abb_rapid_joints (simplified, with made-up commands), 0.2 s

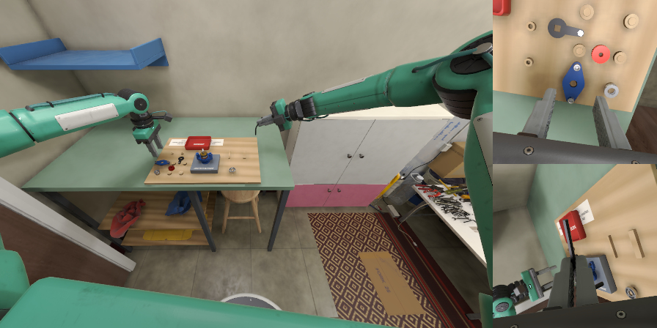R joints 117 11 -146 71 -141 -38 -15, 761 20 177, 21 84 -50, -11 -48 -87, 4. L joints 104 59 -109 87 97 -83 -57, 629 442 96, 0 0 -100, -99 -12 0, 42. Torso joints 581. Camera 138 11 535, 71 8 -70, 11 -99 0
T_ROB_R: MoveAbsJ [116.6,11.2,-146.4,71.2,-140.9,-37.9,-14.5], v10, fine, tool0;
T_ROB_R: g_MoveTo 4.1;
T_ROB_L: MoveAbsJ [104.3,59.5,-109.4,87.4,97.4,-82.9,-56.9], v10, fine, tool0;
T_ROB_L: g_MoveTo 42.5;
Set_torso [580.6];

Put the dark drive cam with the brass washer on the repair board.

T_ROB_R: MoveAbsJ [116.6,11.2,-146.4,71.1,-140.9,-38.0,-14.4], v10, fine, tool0;
T_ROB_R: g_MoveTo 0.0;
T_ROB_L: MoveAbsJ [106.0,56.7,-107.5,88.9,98.6,-85.9,-52.6], v300, fine, tool0;
